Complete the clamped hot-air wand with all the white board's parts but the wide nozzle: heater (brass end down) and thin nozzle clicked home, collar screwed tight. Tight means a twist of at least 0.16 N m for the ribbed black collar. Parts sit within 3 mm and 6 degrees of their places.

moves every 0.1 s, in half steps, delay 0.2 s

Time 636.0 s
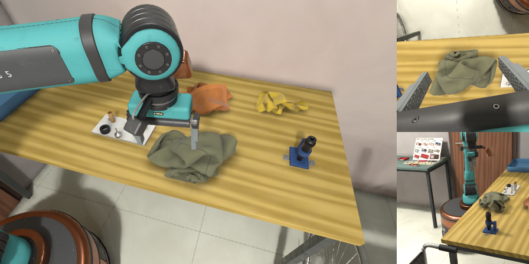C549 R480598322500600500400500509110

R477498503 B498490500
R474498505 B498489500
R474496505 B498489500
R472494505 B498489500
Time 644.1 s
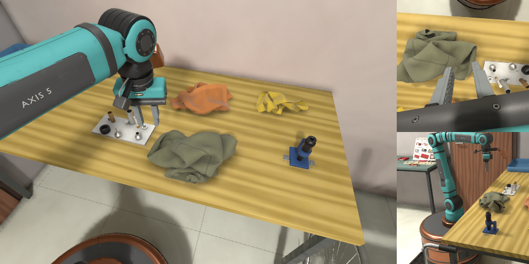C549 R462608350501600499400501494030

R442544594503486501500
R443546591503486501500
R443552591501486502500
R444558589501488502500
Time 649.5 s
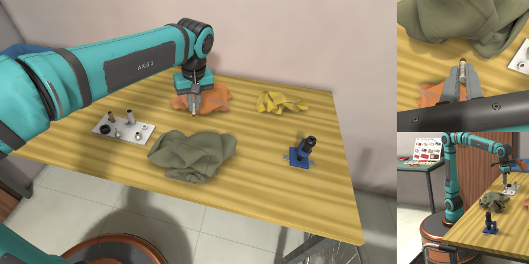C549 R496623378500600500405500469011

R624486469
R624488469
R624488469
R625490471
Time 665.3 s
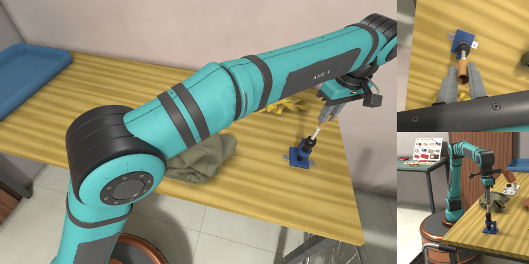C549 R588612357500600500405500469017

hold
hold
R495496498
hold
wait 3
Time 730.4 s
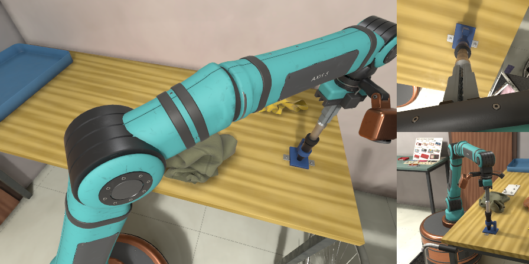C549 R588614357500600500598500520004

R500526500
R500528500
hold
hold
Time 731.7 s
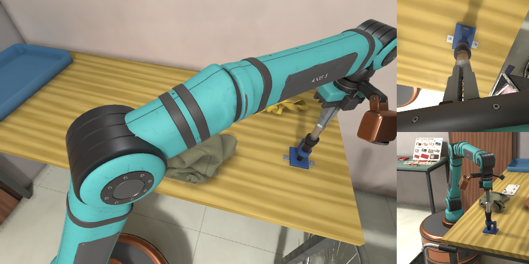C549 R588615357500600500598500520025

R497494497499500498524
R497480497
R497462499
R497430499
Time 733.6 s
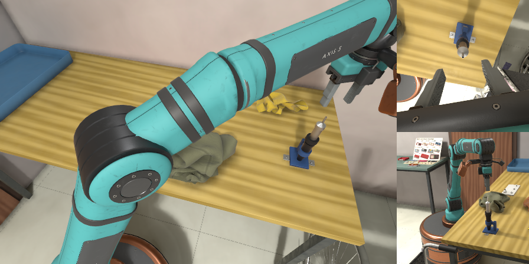C549 R588596357500600500598500520060

hold
hold
hold
hold
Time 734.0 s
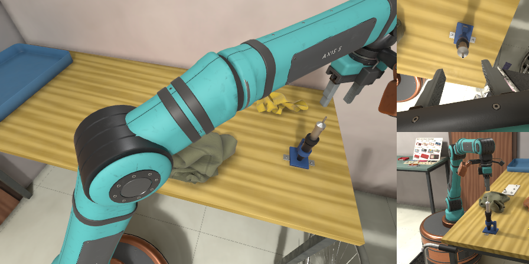C549 R588596357500600500598500520060

hold
hold
hold
hold
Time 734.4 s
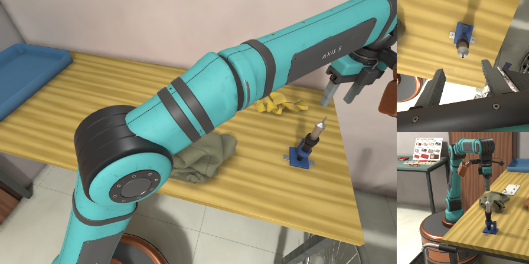C549 R588596357500600500598500520060

done
